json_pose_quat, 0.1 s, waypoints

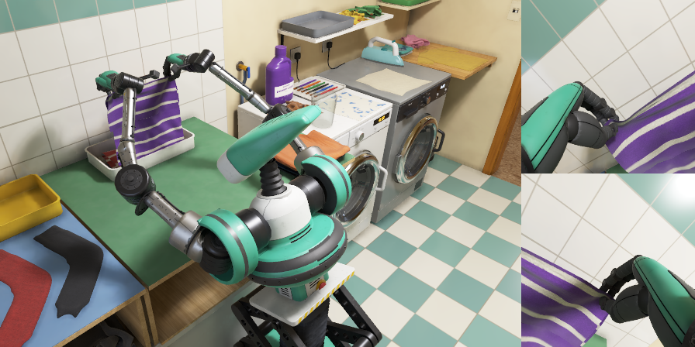R 792 -126 1190, 54 5 -84, 84 -1 54, 0, tips 15 40 123, 23 55 125, 6 54 124, -10 43 56, -22 42 51. L 787 111 1194, 55 -6 -83, -83 0 -55, 0, tips 16 -39 124, 24 -52 126, 6 -50 125, -10 -43 56, -22 -42 51. Base. Camera -562 718 1791, 59 -58 -55, -70 -72 0
{"right": {"position": [0.792, -0.126, 1.190], "rotation": [0.184, 0.675, 0.680, 0.217], "gripper": 0.000, "thumb": [0.015, 0.040, 0.123], "index": [0.023, 0.055, 0.125], "middle": [0.006, 0.054, 0.124], "ring": [-0.010, 0.043, 0.056], "little": [-0.022, 0.042, 0.051]}, "left": {"position": [0.787, 0.111, 1.194], "rotation": [0.186, -0.670, 0.684, -0.223], "gripper": 0.000, "thumb": [0.016, -0.039, 0.124], "index": [0.024, -0.052, 0.126], "middle": [0.006, -0.050, 0.125], "ring": [-0.010, -0.043, 0.056], "little": [-0.022, -0.042, 0.051]}, "base": [0.000, 0.000, 0.000]}

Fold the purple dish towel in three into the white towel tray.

{"right": {"position": [0.800, -0.125, 1.187], "rotation": [0.195, 0.672, 0.678, 0.228], "thumb": [0.017, 0.053, 0.117], "index": [0.022, 0.047, 0.122], "middle": [0.006, 0.048, 0.121]}, "left": {"position": [0.795, 0.110, 1.190], "rotation": [0.193, -0.667, 0.681, -0.233], "thumb": [0.017, -0.057, 0.117], "index": [0.021, -0.041, 0.121], "middle": [0.005, -0.043, 0.120], "little": [-0.022, -0.041, 0.052]}}
